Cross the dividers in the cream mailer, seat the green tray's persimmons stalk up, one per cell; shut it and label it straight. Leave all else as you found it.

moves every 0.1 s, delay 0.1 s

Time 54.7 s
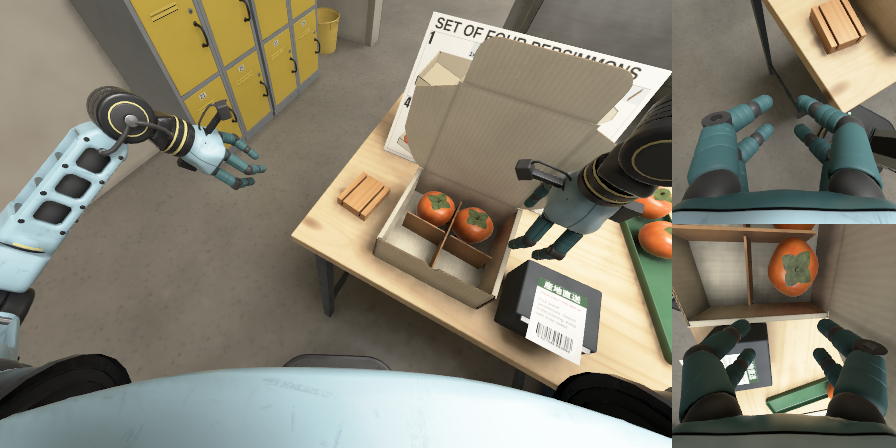C559 R588596306507599515550483585069t519457631i519543631m481543631r481458631e631548241 L460604347554579529546500411023t519520631i519481631m481480631r481520631e393583268

R561507466496501499500e481552448
R565507477496501499500e486522459
R569506488495501499500e493505474
R570506501e499496491
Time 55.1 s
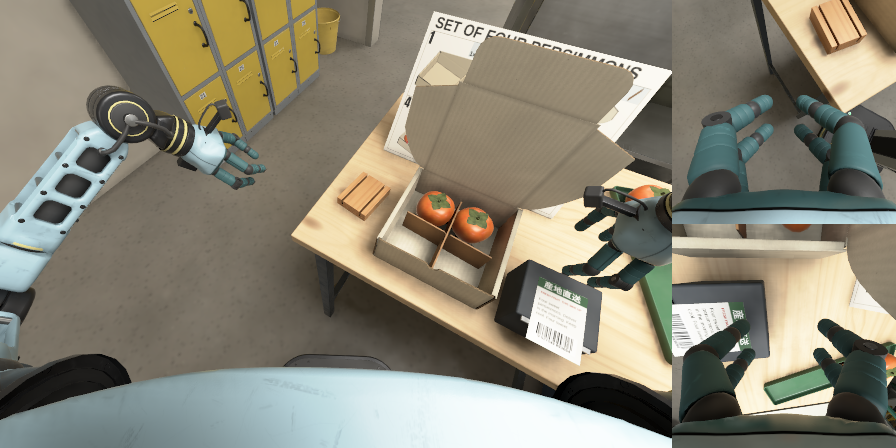C559 R607598296505599513551486585069t519457631i519543631m481543631r481458631e626571222 L460604347554579529546500411023t519520631i519481631m481480631r481520631e393583269

R570506511496500500500
R569507517497500500500
R568506520497500500500
R567506522
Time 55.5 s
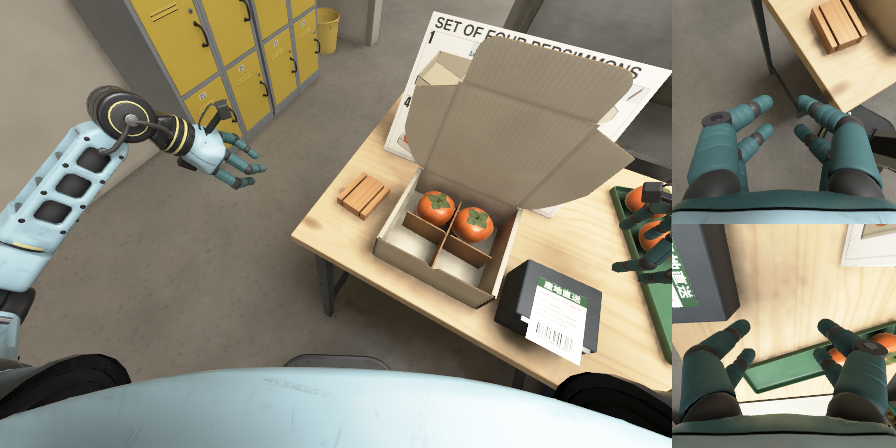C559 R630600300503600508551491586069t519457631i519543631m481543631r481457631e626569221 L460604347554579529546500411023t519520631i519481631m481480631r481520631e393583268

R567505522498501500500
R566506523498500500500
R565506523498500500500
R561505521498500499500
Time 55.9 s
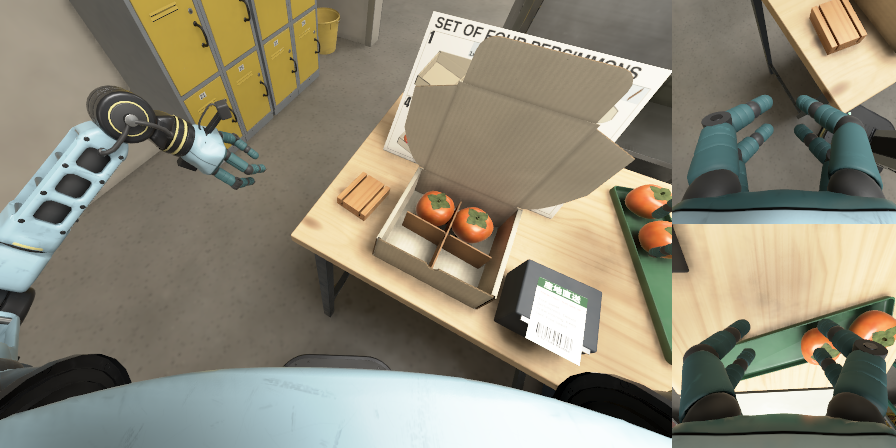C559 R653603308501600504551496586069t519457631i519543631m481543631r481457631e631558233 L460604347554579529546500411023t519520631i519481631m481480631r481520631e393583268

R556503518
R545500513500501498500
R534499510
R520498506
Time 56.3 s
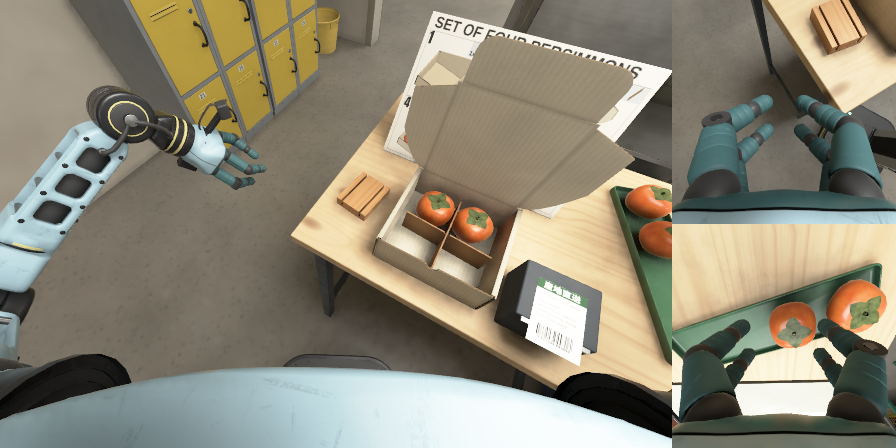C559 R669604313500600503551497586069t519457631i519543631m481543631r481457631e630544245 L460604347554579529546500411023t519520631i519481631m481480631r481520631e392583268

hold
hold
R501499499500500499500
R500499499
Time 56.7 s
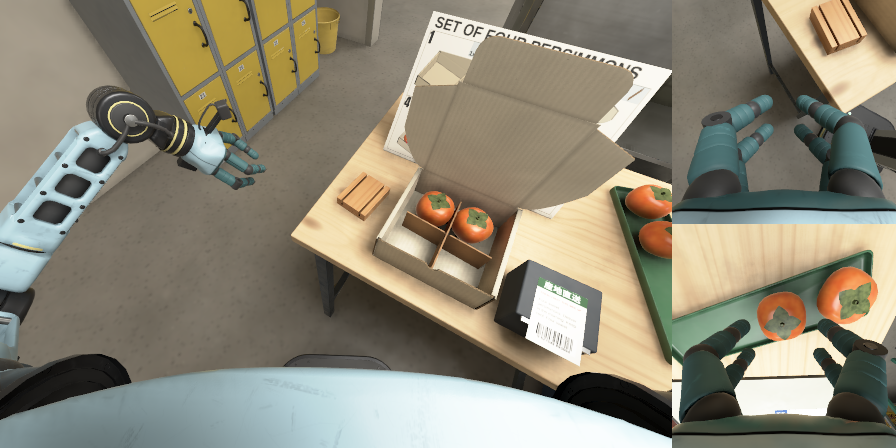C559 R672604314502600503552496586069t519457631i519543631m481543631r481457631e630542248 L460604347554579529546500411023t519520631i519481631m481480631r481520631e392583268

hold
hold
R498512498
R497524497
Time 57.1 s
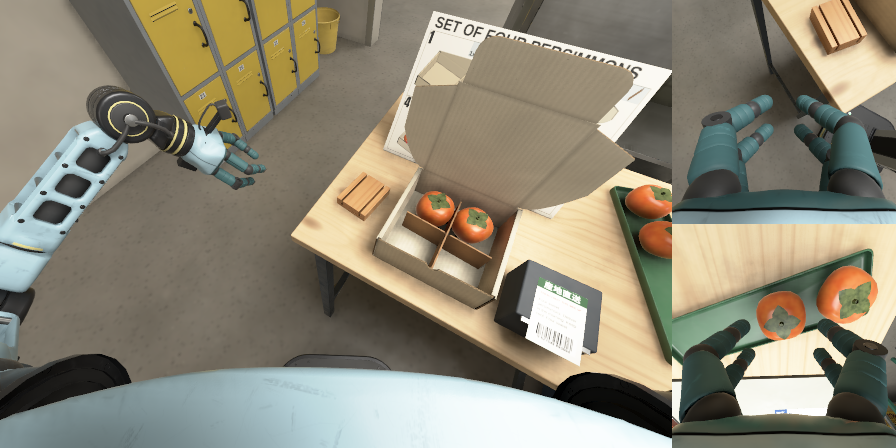C559 R672605315502600503552496586069t519457631i519543631m481543631r481457631e630542248 L460604347554579529546500411023t519520631i519481631m481480631r481520631e393583268

R498532497
R498531498
R499527499
R499524499
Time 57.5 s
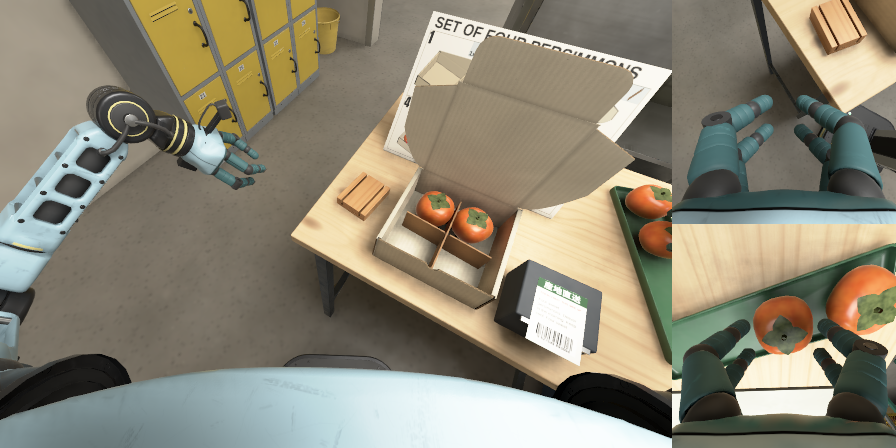C559 R671614314502600503552497586069t519457631i519543631m481543631r481457631e630543249 L460604347554579529546500411023t519520631i519481631m481480631r481520631e392583268

R499516499e498497509
hold
hold
R500499499t500506500i500494500m500494500r500506500
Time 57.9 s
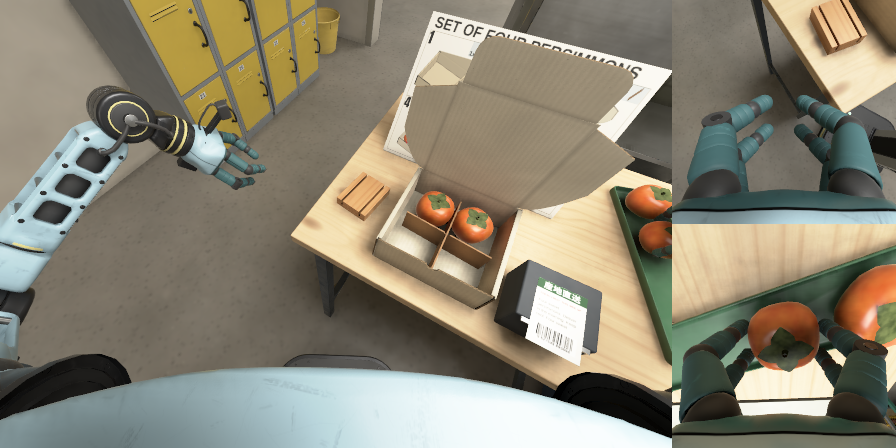C559 R671620314502600503552497586069t519457631i519543631m481543631r481457631e629542251 L460604347554579529546500411023t519520631i519481631m481480631r481520631e392583268

Rt500512500i500488500m500488500r500512500
Rt500512500i500488500m500488500r500512500
R499499499t500499500i500501500m500489500r500511500
Rt500503500i500494500m500497500r500502500
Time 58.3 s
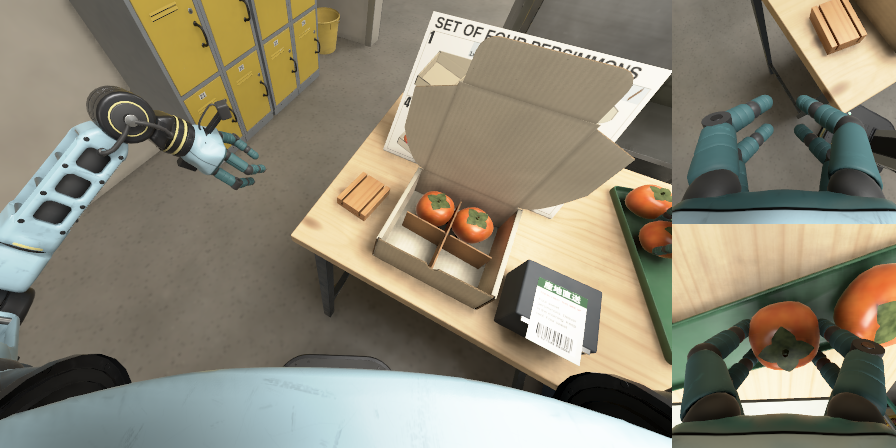C559 R672620314502600503552496586062t519461631i519540631m481535631r481466631e629542252 L460604347554579529546500411023t519520631i519481631m481480631r481520631e393583268

Rt500507499i500488499m500492499r500506499
Rt500509499i500486498m500491498r500508498
R499495499m500490498r500509498
R499489499
R499478499m500492499r500508499
R498467498i500489499
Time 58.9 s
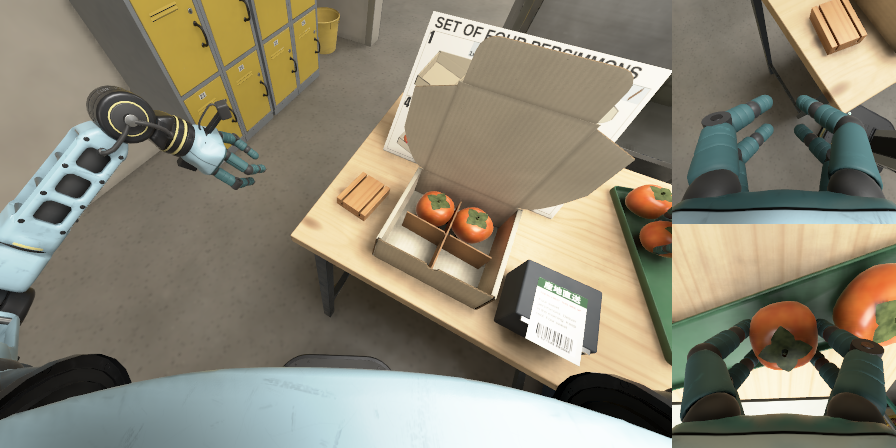C559 R672618314502600503552497586058t519463631i519537631m481534631r481467631e629542251 L460604347554579529546500411023t519520631i519481631m481480631r481520631e392583268

R494453498
R488445495
R472450490499500501500
R455462484
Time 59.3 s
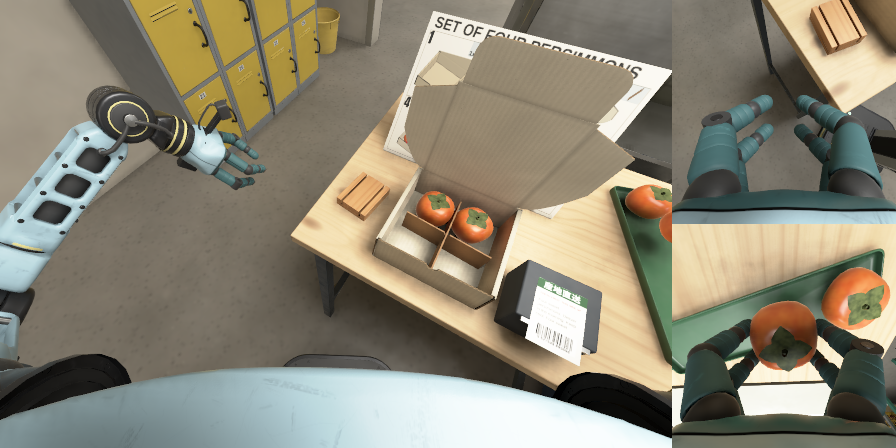C559 R670606314502600503551496586058t519463631i519537631m481534631r481467631e630542246 L460604347554579529546500411023t519520631i519481631m481480631r481520631e392583268

R441478480e499559468
R435488478e494559472
R433494476e491548474
R432496475e492531475
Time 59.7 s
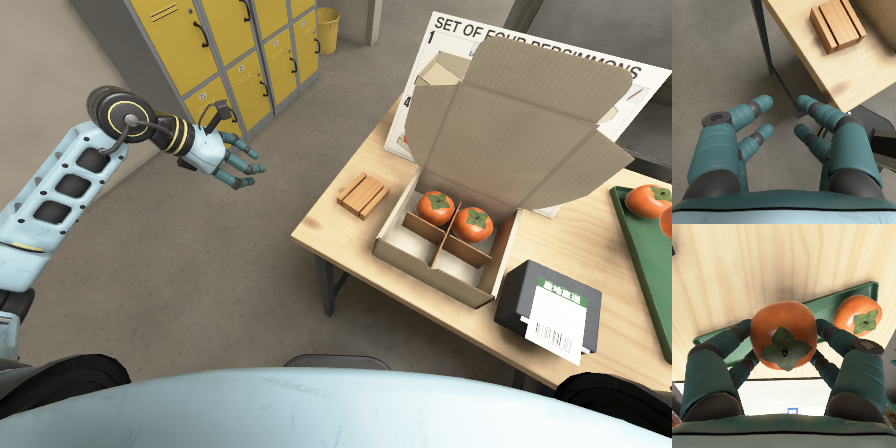C559 R654597309501600503551497586058t519463631i519537631m481533631r481467631e630559236 L460604347554579528546500411023t519520631i519481631m481480631r481520631e392583268

R431497475e494515475
R431498476e497501476
R430499479498500501500e500491481
R429499483e502488489
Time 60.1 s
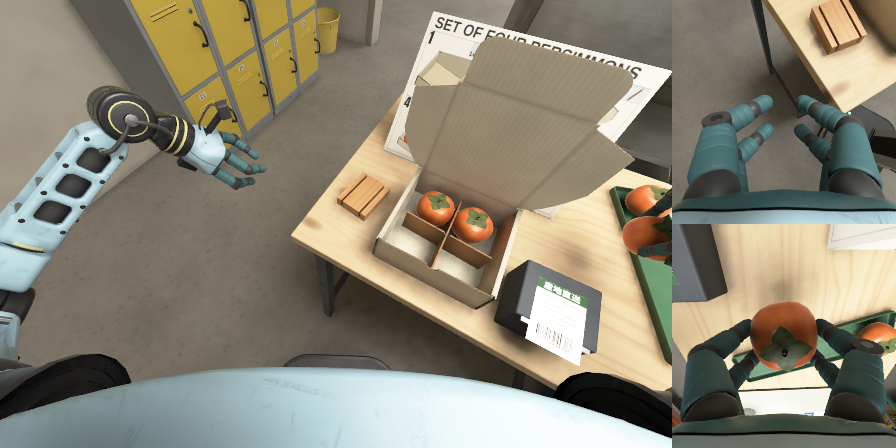C559 R633596302502600504552496586058t519463631i519537631m481533631r481467631e628567228 L460604347554579528546500411023t519520631i519481631m481480631r481520631e393583268

R428499490
R427499497
R428499503
R428499509499500502500
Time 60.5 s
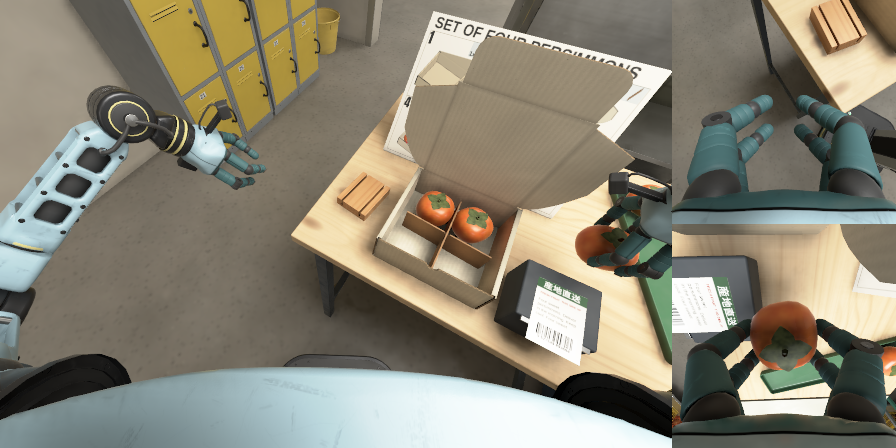C559 R610596298503600502552497586058t519463631i519537631m481533631r481467631e629563226 L460604347554579529546500411023t519520631i519481631m481480631r481520631e393583268

R429499512
R429499515
R430499515499500502500
R430498516
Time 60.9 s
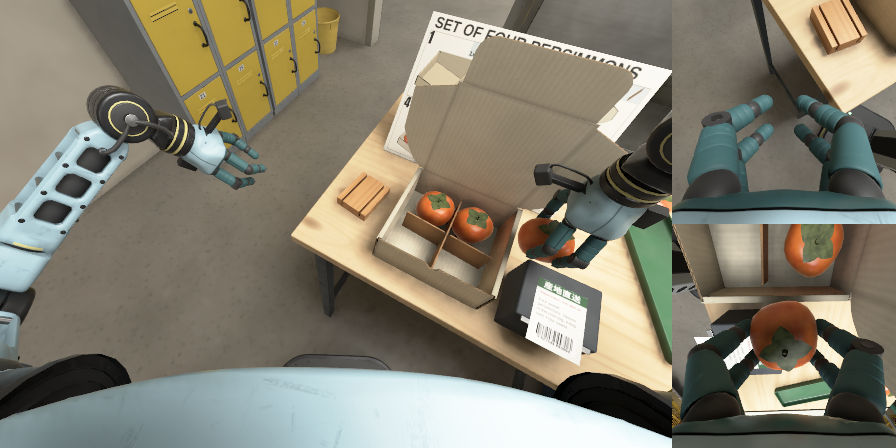C559 R587596302503600501552497586058t519463631i519537631m481533631r481467631e631548240 L460604347554579529546500411023t519520631i519481631m481480631r481520631e393583268

R430499516e471440564
R429499517
R429499517500500503500
R431501516
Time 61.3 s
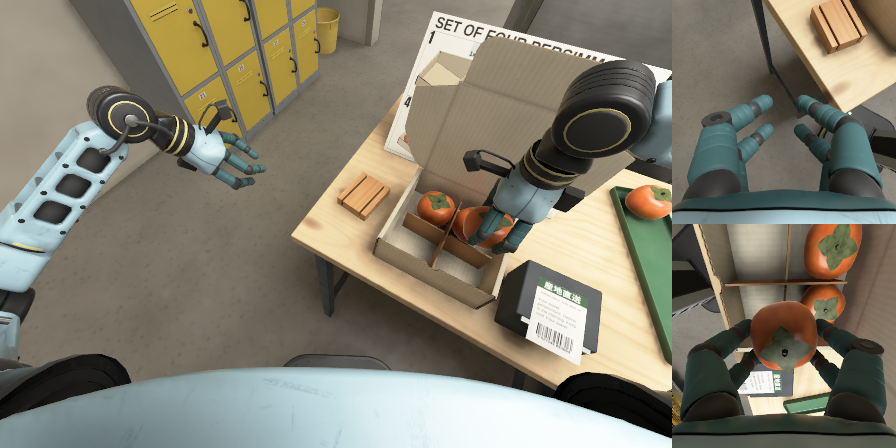C559 R565596308503600500552498586058t519463631i519537631m481533631r481467631e623527261 L460604347554579529546500411023t519520631i519481631m481480631r481520631e393583268

R442508512
R457516508
R475515503
hold
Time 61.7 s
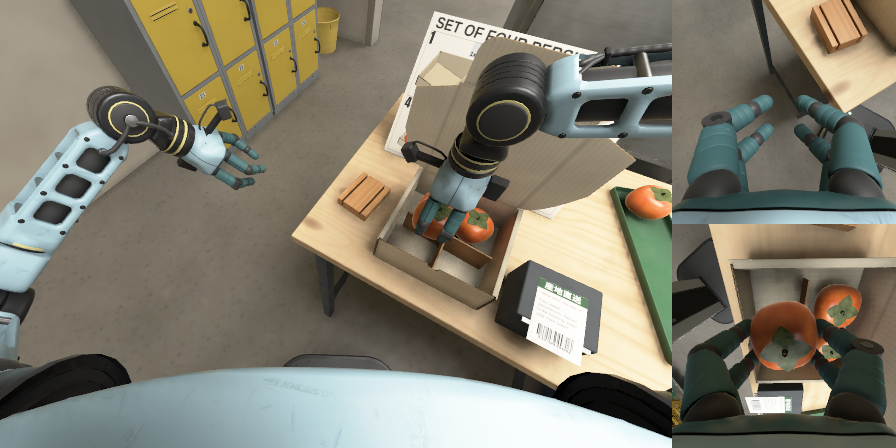C559 R546598313502600500552499586058t519463631i519537631m481533631r481467631e609518278 L460604347554579529546500411023t519520631i519481631m481480631r481520631e393583268

hold
R499500499
hold
hold
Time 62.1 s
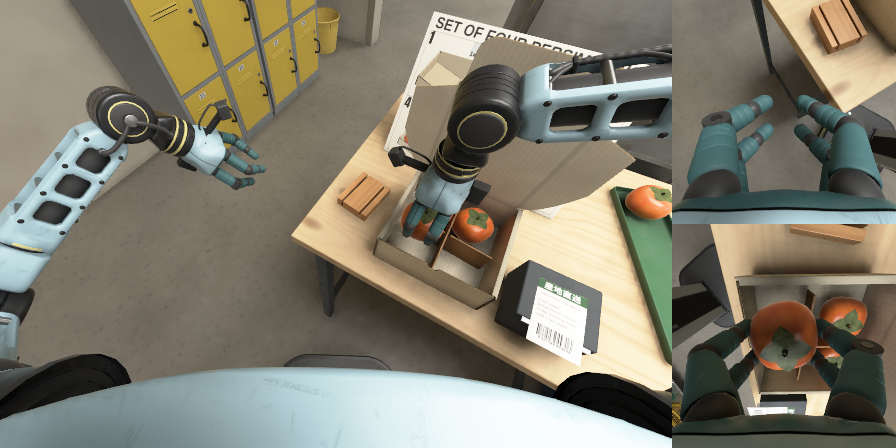C559 R543601313500600500552500586058t519463631i519537631m481533631r481467631e606518280 L460604347554579529546500411023t519520631i519481631m481480631r481520631e393583268

R500510499e500508505
R501521499
R501529499
R501528499
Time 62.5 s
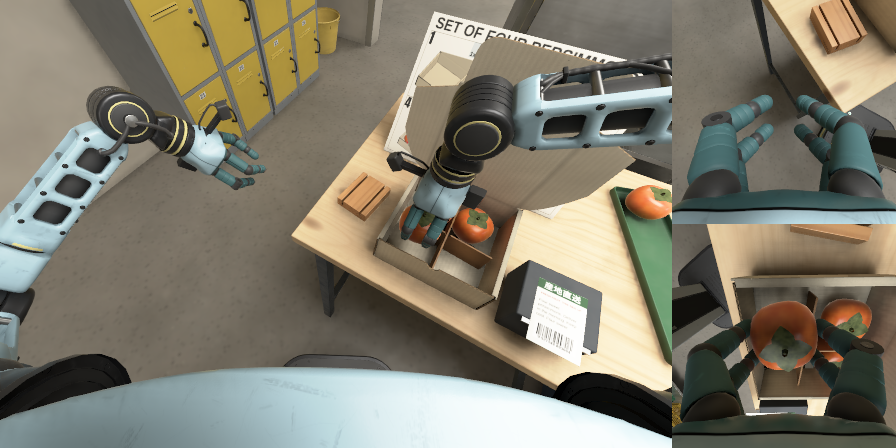C559 R543605313500600500552500586058t519463631i519537631m481533631r481467631e606520281 L460604347554579529546500411023t519520631i519481631m481480631r481520631e393583268

R503520503
R505510507
R508504510
R508501511
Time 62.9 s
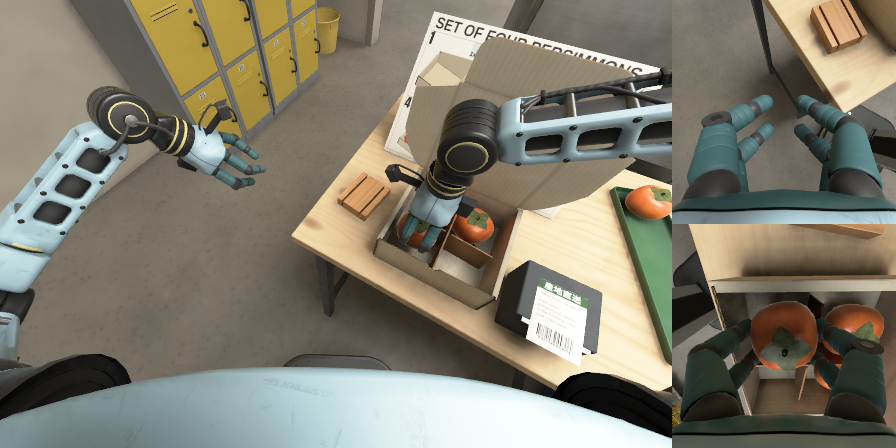C559 R544611315500600500552500586058t519463631i519537631m481533631r481467631e605523284 L460604347554579529546500411023t519520631i519481631m481480631r481520631e393583268

R506500508
R502499503
R496499492
R491500483
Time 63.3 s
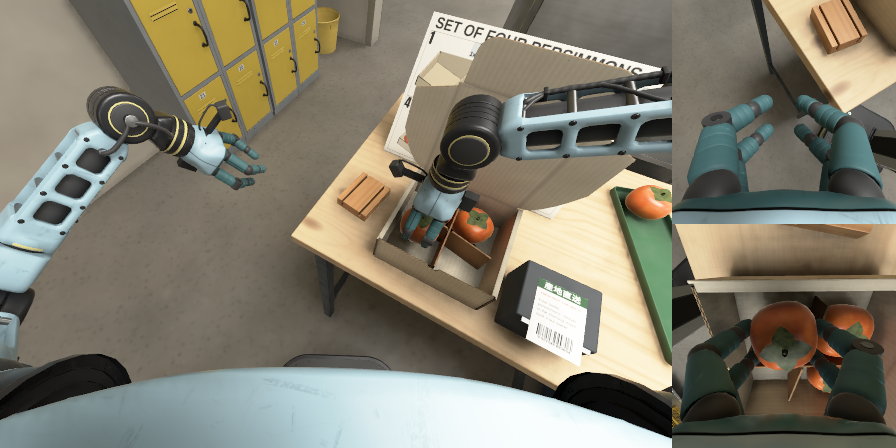C559 R545612317500600500552500586058t519463631i519537631m481533631r481467631e606523284 L460604347554579529546500411023t519520631i519481631m481480631r481520631e393583268

R491505484
R495511491
R500514498
R502514502t500506499i500492499m500495499r500505499
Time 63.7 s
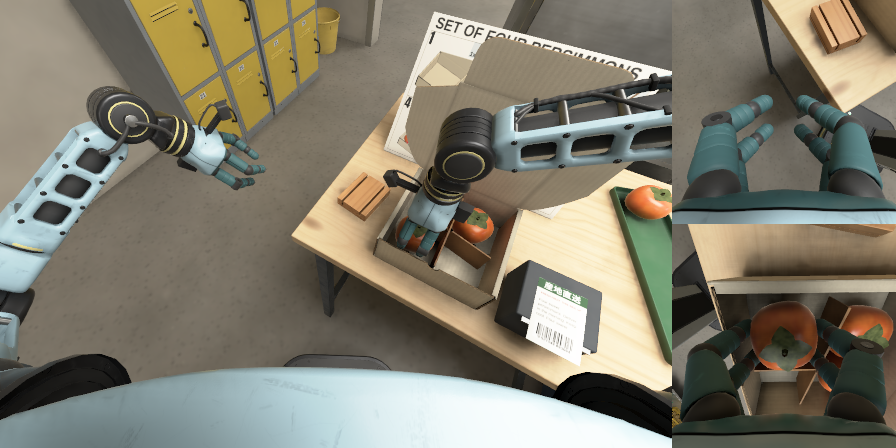C559 R543615314500600501552499586058t519463631i519537631m481533631r481467631e604523285 L460604347554579529546500411023t519520631i519481631m481480631r481520631e393583268

R503509502t500502500i500497500m500498500r500502500
Rt500499500i500501500m500501500r500499500
R501501500t500498500i500502500m500502500r500498500
R500498499
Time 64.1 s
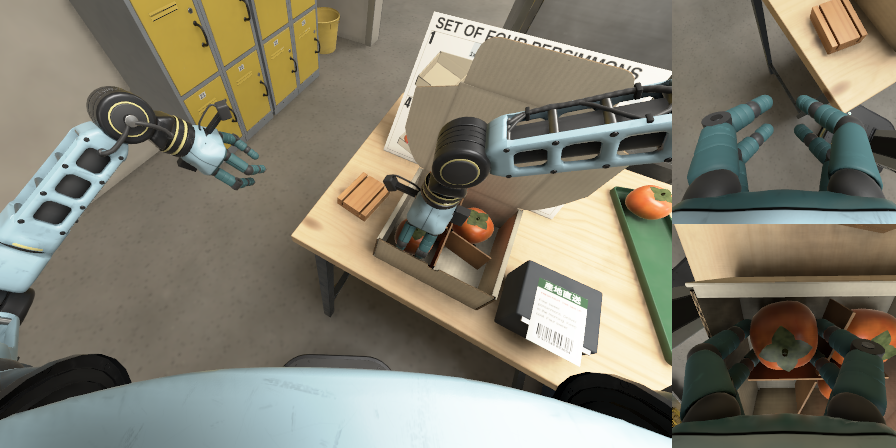C559 R544617314500600500552500586061t519462631i519539631m481535631r481466631e604524286 L460604347554579529546500411023t519520631i519481631m481480631r481520631e393583268

R500487499
R500475499t500501500i500499500m500502500r500497500
R500463499m500502500r500497500
R502458498500501500500e509489485
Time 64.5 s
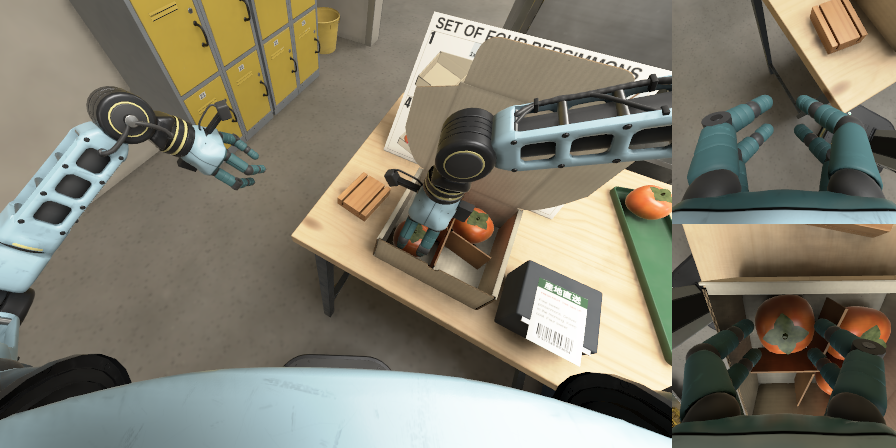C559 R544612314500600501552500586061t519462631i519539631m481536631r481464631e605523284 L460604347554579529546500411023t519520631i519481631m481480631r481520631e393583268

R513456494500504500500i500499500
R528459490501508500500t500495500i500504500m500506500r500494500
R546471484502514500500
R558486479502518500500
